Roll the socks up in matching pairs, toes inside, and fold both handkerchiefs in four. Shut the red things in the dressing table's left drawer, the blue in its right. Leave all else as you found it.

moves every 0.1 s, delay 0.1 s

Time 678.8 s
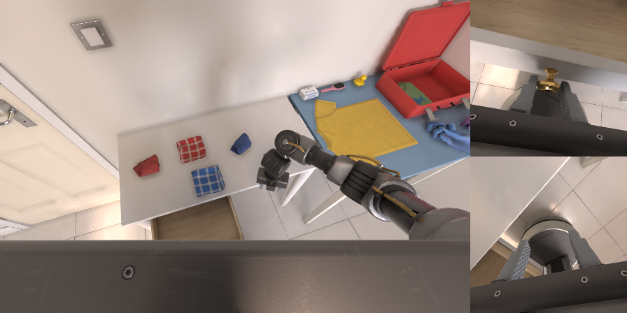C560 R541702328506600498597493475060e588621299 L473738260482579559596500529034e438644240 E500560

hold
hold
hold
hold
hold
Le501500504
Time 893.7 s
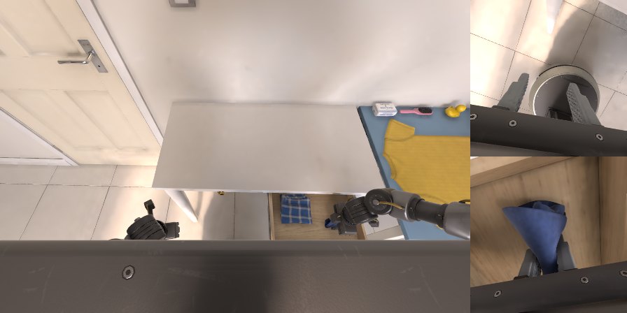C560 R607722296500600500496500400017e640606268 L445694286495598520599503512059e401632213 E500560

R500500500500500500504
hold
hold
hold
R500500500500500500513
hold
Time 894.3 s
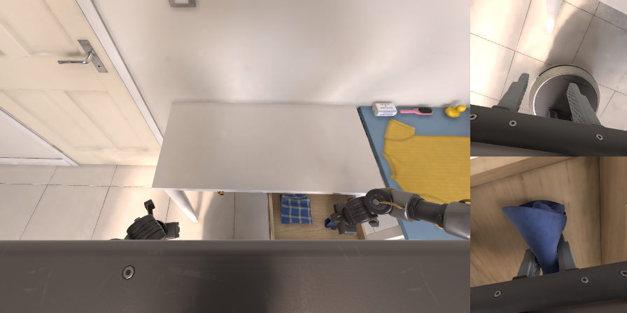C560 R607722296500600500496500400029e640606268 L445694286495598520599503512059e401632213 E500560

R500500500500500500514
hold
R500500501500500500514
hold
R499500501500500500515
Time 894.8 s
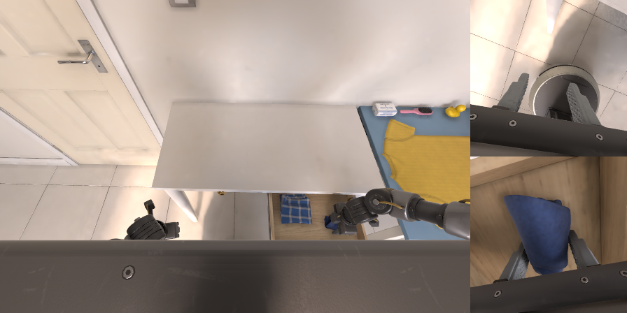C560 R607722296500600500496500400063e640606268 L445694286495598520599503512059e401632213 E500560

hold
R500499500500500500508
hold
hold
hold
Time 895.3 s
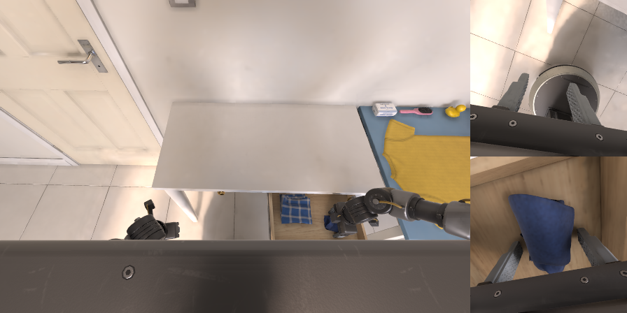C560 R607722296500600500496500400084e640606268 L445694286495598520599503512059e401632213 E500560

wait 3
R500497500e500497500 L500497500e500497500
R500490500e500490500 L500490500e500490500
R500482501e500482500 L500482500e501483499
R500476500e501477500 L500475500e504479496
R500474500e502476499 L500473500e506479495
R500476499e501477499 L500476500e503479498
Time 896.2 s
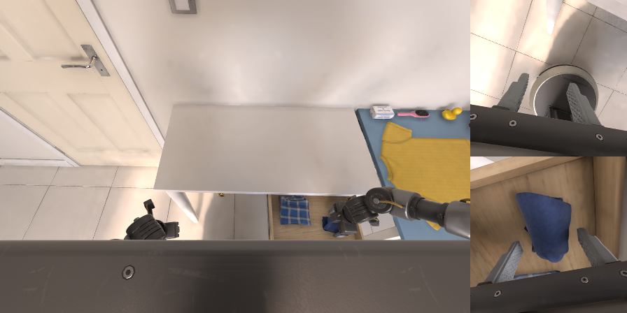C560 R607721296500600500496500400084e640604268 L445693286495598520599503512059e403632211 E500560

R500478499e501478500 L500478500e500479500
R500479500e500479500 L499480500e499479501
R500483501e498481500 L499483500e495478504
R500490500e497487501 L500490500e492482507
L500497500
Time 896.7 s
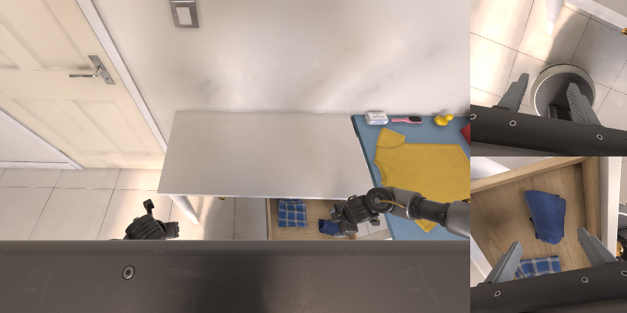C560 R607721296500600500496500400084e640606268 L445694286495598520599503512059e401632213 E500560

hold
hold
hold
R500499500500501500497
R499496499501504500500
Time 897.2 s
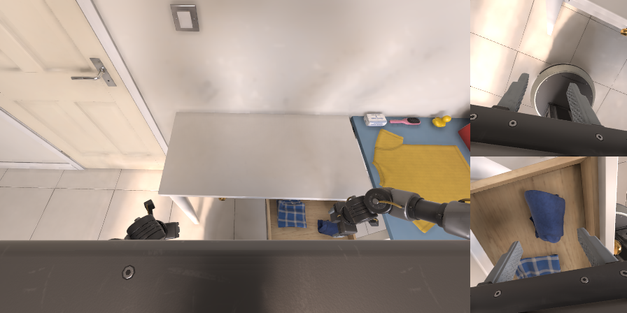C560 R606722296500600500495500400084e640606268 L445694286495598520599503512059e401632213 E500560

R497492497502508500500
R495488495503512501495
R494485494503516501492
R492486492503518501500
R492487491504519500496
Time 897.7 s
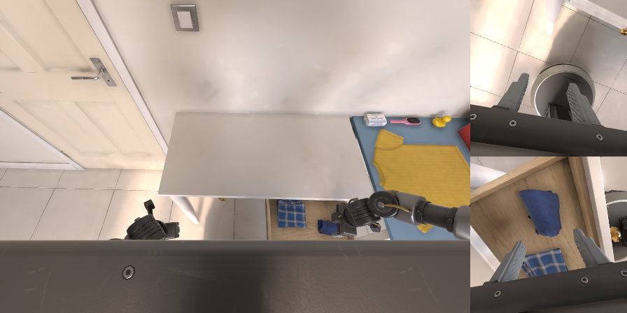C560 R604716294499600504475504403073e643604263 L445694286495598520599503512059e401632213 E500560

R492491491504518501500
R492494491504518502500
R491497490505517503500
R490499488506517503496
R489499487507517504500
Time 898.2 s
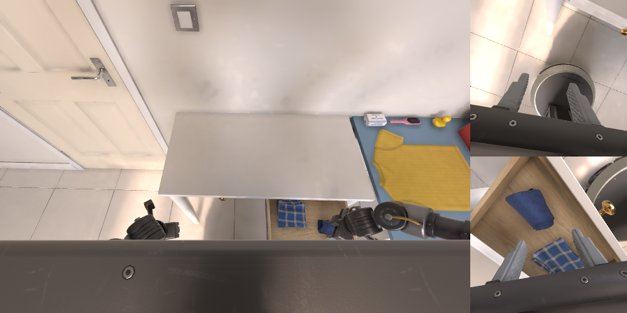C560 R599713288499599514442511419065e646604255 L445694285495598520599503512059e401632213 E500560

R489499487507516504500
R490499487507516504500
R489499486507517504496
R489499485507517504500
R490499483507517504500
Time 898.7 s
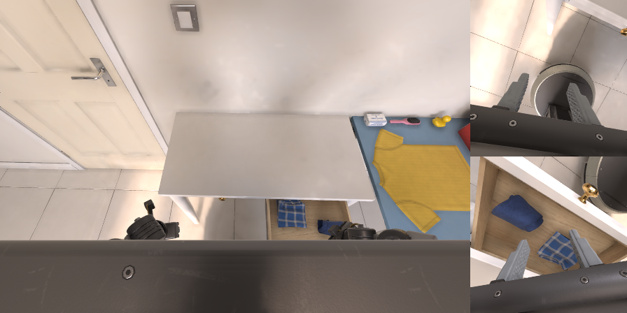C560 R594712282498597525421514440061e646606244 L445694285495598520599503512059e401632213 E500560

R491499483507517504500e495508480
R491499482507516504497e492510480
R491500482508516504500e490512476
R493502481510515505500e487514473
R493507477511514506500
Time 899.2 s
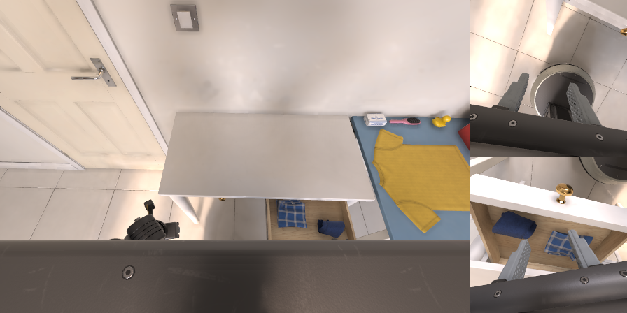C560 R589712272500592540405513471058e642611232 L445694285495598520599503512059e401632213 E500560

R493512474513512506500
R493517472514512506500
R494521473514512506500
R495523478513511506500
R496524484512511506497
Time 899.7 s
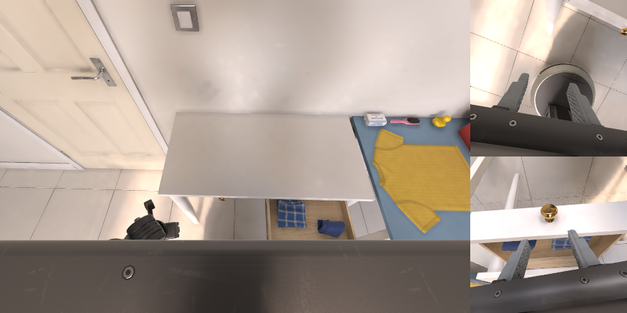C560 R586720259501582558400506493058e627621215 L445694286495598520599503512059e401632213 E500560

R497524494509508505500
R498523504506505503500
R500518512
R501514513
R501508509
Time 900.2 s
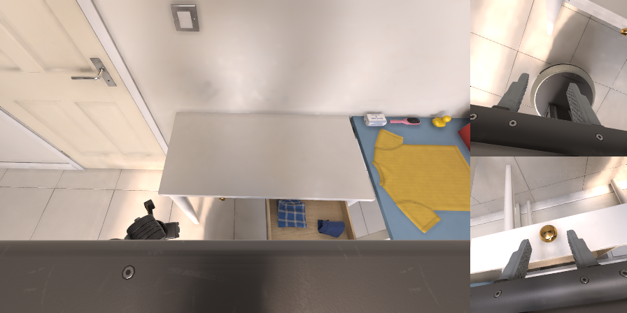C560 R585732260503574568400500504055e615629213 L445694286495598520599503512059e401632213 E500560

hold
hold
hold
R500501502
R500503504500500500497
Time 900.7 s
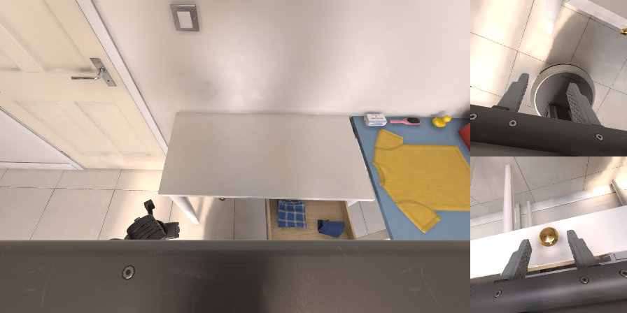C560 R585733261503574567400500504055e615629214 L445694286495598520599503512059e401632213 E500560

R500506506
R500507506
R500508507499501500500
R500508507
R500506506
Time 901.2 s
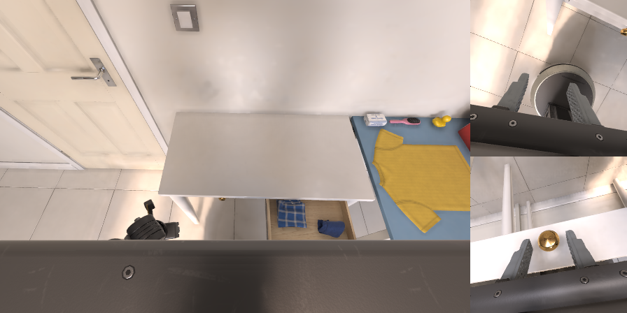C560 R585736264503574567400500505052e612631216 L445694286495598520599503512059e401632213 E500560

R500504504500500500497
hold
hold
R500500500
hold
hold
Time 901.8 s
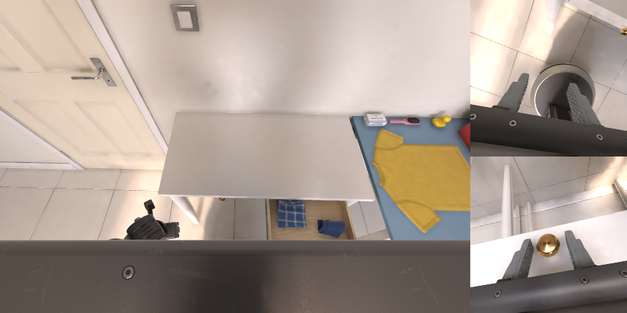C560 R585738266503575567400500505049e612632217 L445694285495598520599503512059e401632213 E500560

hold
R500500500500499500460
R500500500500499500460
R500500500500500500460
R500500500500500500460e500501504
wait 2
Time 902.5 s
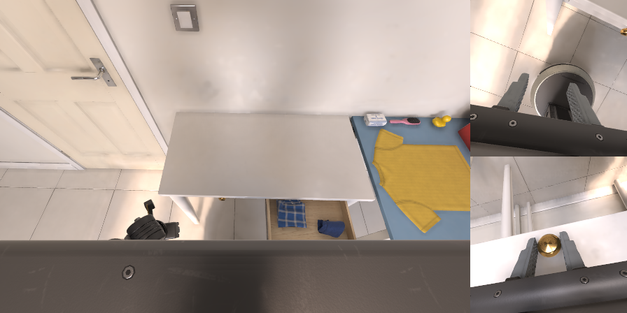C560 R585738266503575567400500504034e612632218 L445694285495598520599503512059e401632213 E500560

hold
hold
hold
R499500504501500501500
R499500509
R499500516
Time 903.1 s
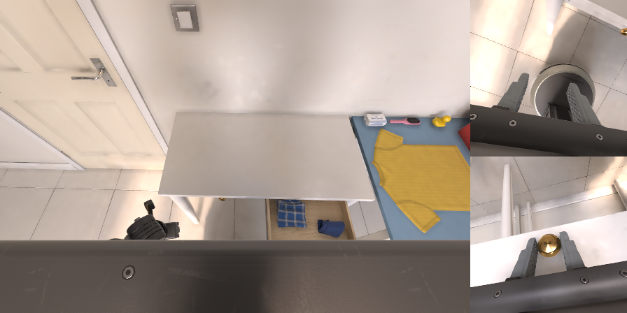C560 R586738268503574567400500504034e612632219 L445694286495598520599503512059e401632214 E500560

R499500520502500501500
R499500522
R499500521502500501500
R499500522
R499499521502500501500
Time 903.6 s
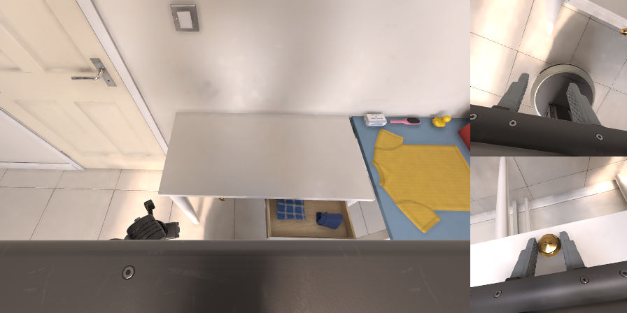C560 R586738278503573568400500504034e612633223 L445694286495598520599503512059e401632213 E500560

R498499521
R498499522502500501500
R498499522503500501500
R498499522504500501500
R498499522
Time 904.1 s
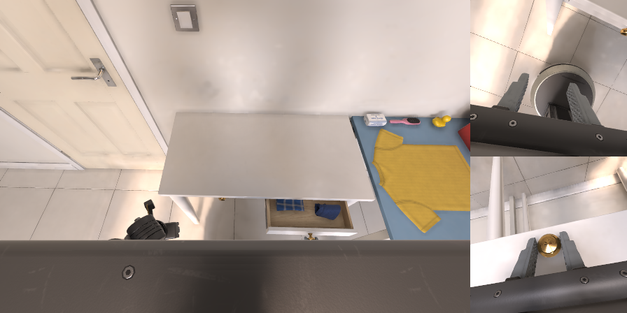C560 R586738287503571570400500504034e611634228 L445694286495598520599503512059e401632213 E500560

R498499521503501501500e495504513
R498499521504501500500
R499499522504500500500
R499499522503500501500
R499499522503500501500
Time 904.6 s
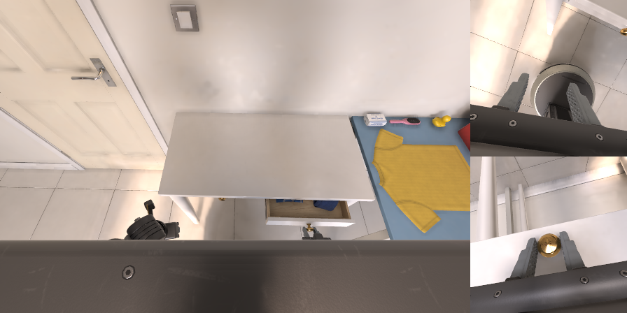C560 R587738297503568573400500504034e609636233 L445694286495598520599503512059e401632213 E500560

R499499522504500501500
R499499522504500501500
R499499521503501501500
R499499521503501500500
R499499521503501500500
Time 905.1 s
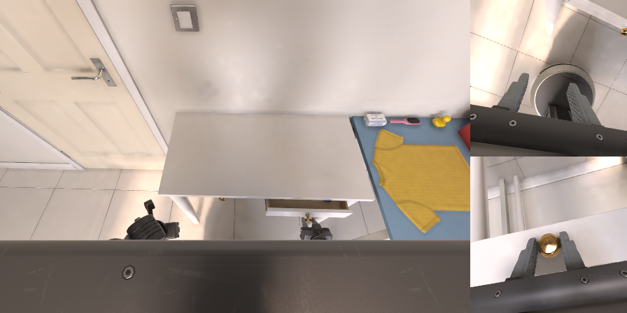C560 R587738307503564577400500504034e606637238 L445694286495598520599503512059e401632213 E500560

R499499522504500500500
R499499521
R499498522503500501500
R499498521503501501500
R499498521504501501500
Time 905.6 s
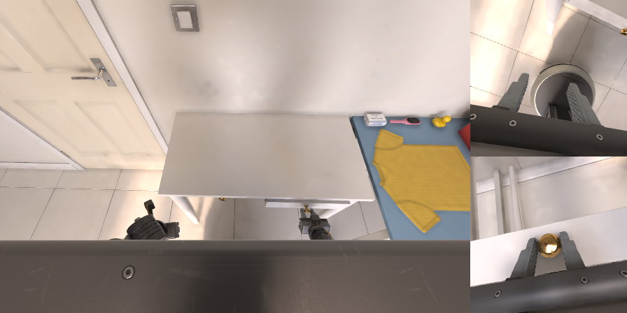C560 R587738318503561579400500504034e602639244 L445694286495598520599503512059e401632213 E500560

R499498518
R499498513
R498498507502500500500
hold
R498498502
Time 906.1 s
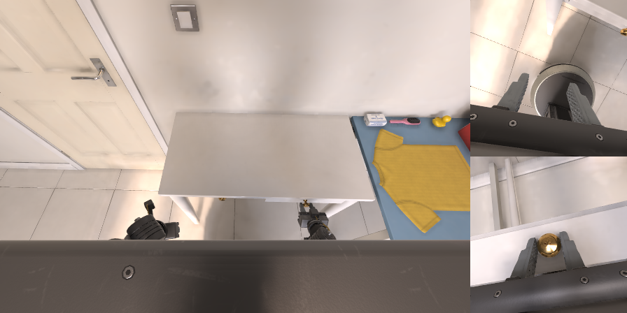C560 R587738322503559581400500504034e599639246 L445694285495598520599503512059e401632213 E500560

hold
hold
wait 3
R498499504
R498498505
R498498506
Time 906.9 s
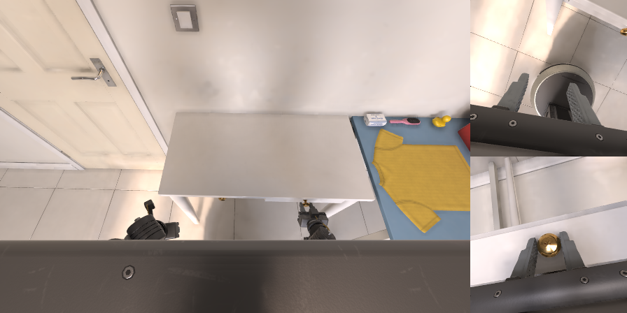C560 R587738323503559581400500504034e598640247 L445694286495598520599503512059e401632213 E500560

R498498506
R498498505
R498498504
R498498503501501501500
R498498504
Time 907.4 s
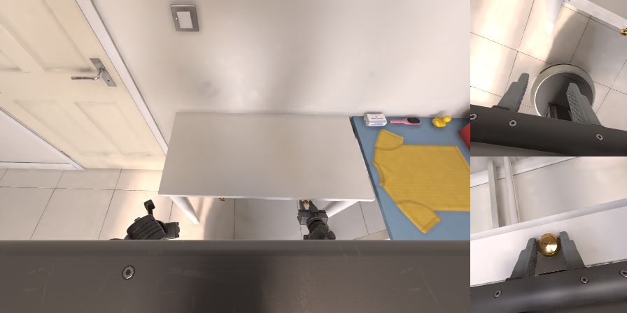C560 R587738326503559581400500504034e597640248 L445694285495598520599503512059e401632213 E500560

R498498503
R498498503
R498498502
R498498503
R499498504
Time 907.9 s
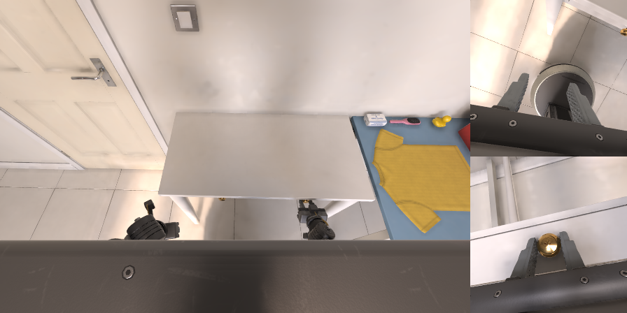C560 R587738327503559581400500504034e597640250 L445694285495598520599503512059e401632213 E500560

R499498505
R499498506
R499498507
hold
R500500501500500500500
R499499501
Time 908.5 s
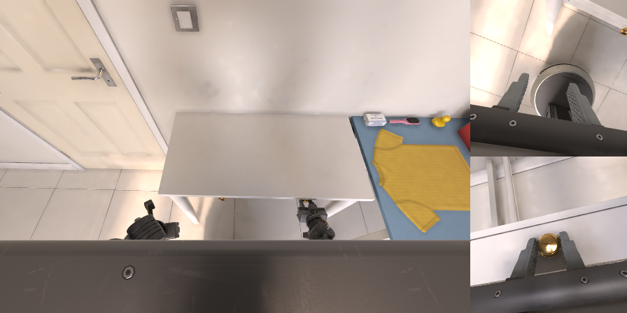C560 R587738328503559581400500504034e597640250 L445694286495598520599503512059e401632214 E500560

hold
R499499501
hold
hold
R499499501501501500505
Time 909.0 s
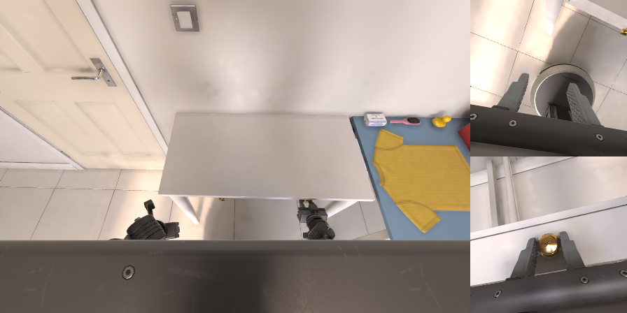C560 R587738328503559581400500504034e597640250 L445694286495598520599503512059e401632213 E500560

R498498501
R498498501501501500524
hold
hold
hold
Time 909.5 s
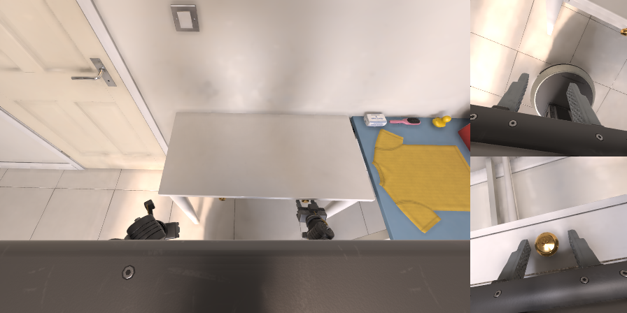C560 R587737328504558581400500505058e597640250 L445694286495598520599503512059e401632213 E500560

hold
R501500500
hold
R500500500
hold
hold
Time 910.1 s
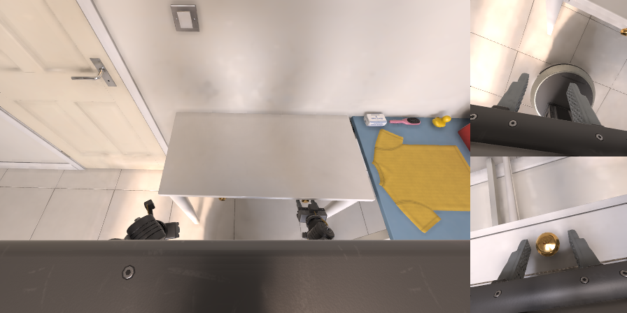C560 R587738328504558581400500505058e596640250 L445694286495598520599503512059e401632213 E500560

R500497495
R501494488500499500504
R501490479499499500500
R500485472499500500508
R499483469498500501500
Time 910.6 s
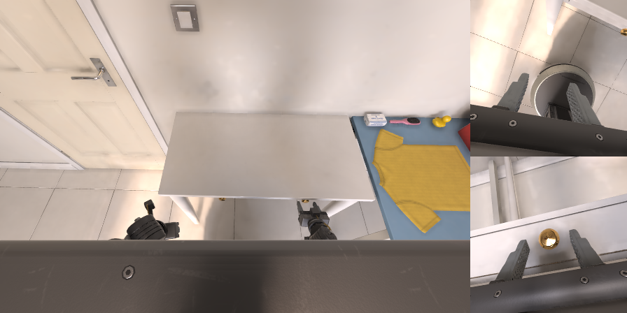C560 R587732318503559580400500504067e605637243 L445694286495598520599503512059e401632213 E500560

R500482470496499501505
R499481470492499500500
R498481470489500500506e535480489
R498480471488500501500e533479493
R498478472487500500505
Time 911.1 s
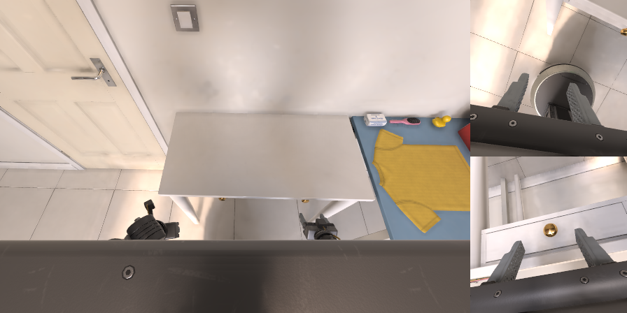C560 R586723303502571570400499504078e623628234 L445694285495598520599503512059e401632213 E500560

R498476475487500500500
R498475478488500501505
R499473481488500501500
R499471483489500500500
R499474487491500500500
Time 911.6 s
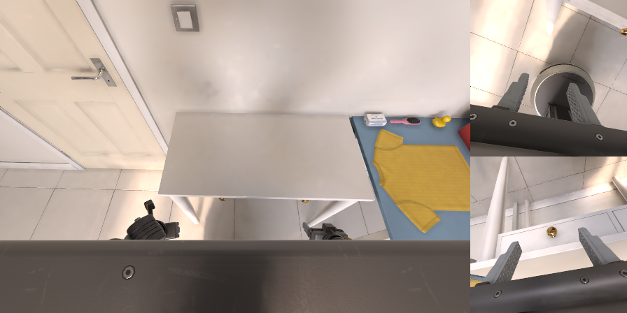C560 R585707291502586551400500504088e636617232 L445695285495598520599503512059e401632213 E500560

R499480492493500500500
R499488496496500500500
R500496499498500500503
hold
hold
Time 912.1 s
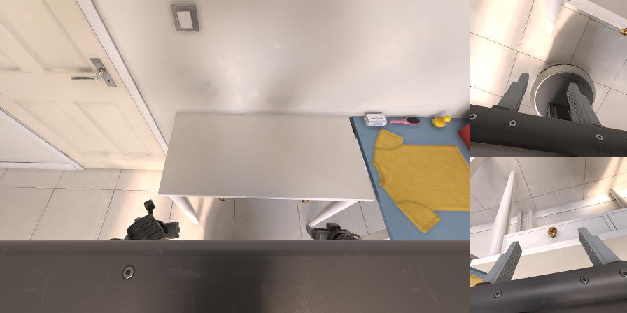C560 R585703289502589546400500504091e640613233 L445694286495598520599503512059e401632213 E500560

hold
hold
hold
hold
hold
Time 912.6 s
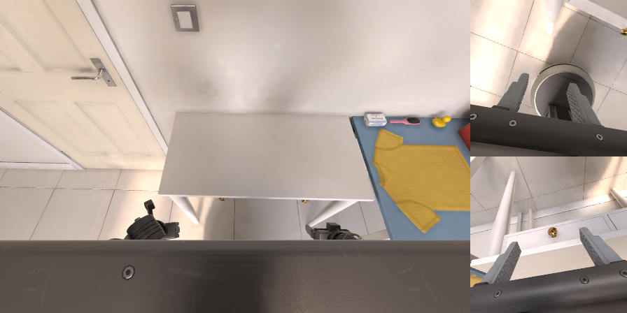C560 R585703289502588547400500504091e640613233 L445694285495598520599503512059e401632213 E500560

hold
hold
hold
hold
hold
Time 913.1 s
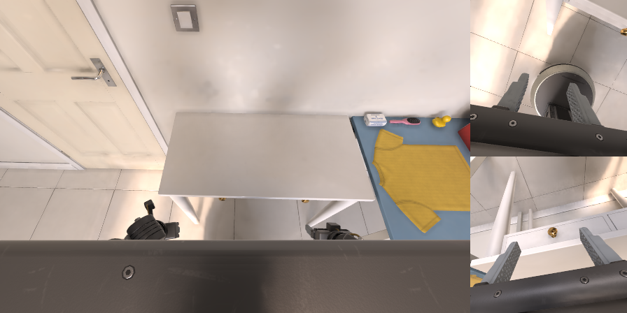C560 R585703289502588547400500504091e640613233 L445694285495598520599503512059e401632213 E500560

done
